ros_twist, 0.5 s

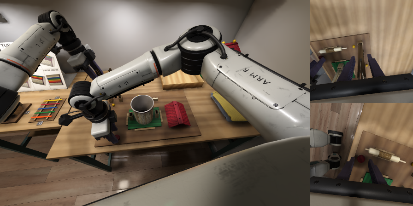R 375 103 56, 0 0 -100, 100 1 0, 49. L 629 117 164, -5 -25 -97, 99 -17 0, 44. Base. Head -16 50. Camera 144 -21 511, 61 -18 -77, -28 -96 0

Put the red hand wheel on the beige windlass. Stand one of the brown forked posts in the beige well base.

right_twist: {linear: {x: -0.001, y: 0.001, z: -0.027}, angular: {x: 0.00, y: -0.01, z: 0.00}}
right_gripper: {position: 0.049}
left_twist: {linear: {x: 0.000, y: 0.000, z: 0.000}, angular: {x: 0.00, y: 0.00, z: 0.00}}
left_gripper: {position: 0.044}
cmd_vel: {linear: {x: 0.000, y: 0.000}, angular: {z: 0.000}}
head: {pan: 0.00, tilt: 0.00}
